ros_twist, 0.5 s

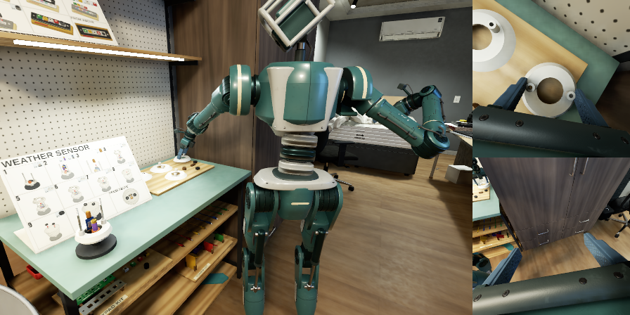R 265 -489 342, 70 48 -53, 66 -72 22, 110. L 570 529 55, 9 41 -91, 98 -22 0, 83. Base. Camera -868 270 504, 95 -5 -31, -5 -100 1

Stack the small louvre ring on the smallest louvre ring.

right_twist: {linear: {x: 0.000, y: 0.000, z: 0.000}, angular: {x: 0.00, y: 0.00, z: 0.00}}
right_gripper: {position: 0.110}
left_twist: {linear: {x: -0.102, y: -0.094, z: 0.096}, angular: {x: -0.47, y: 0.06, z: 0.37}}
left_gripper: {position: 0.073}
cmd_vel: {linear: {x: 0.000, y: 0.000}, angular: {z: 0.000}}
